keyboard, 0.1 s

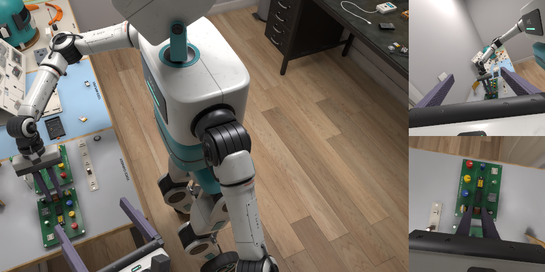R -469 994 540, 14 94 -32, -92 0 -40, 23. L -209 643 297, -65 7 76, 74 32 60, 128. Base. Camera 1814, 2 78 62, 100 -2 0

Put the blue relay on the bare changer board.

R> a3 r12 w10 e1 z10
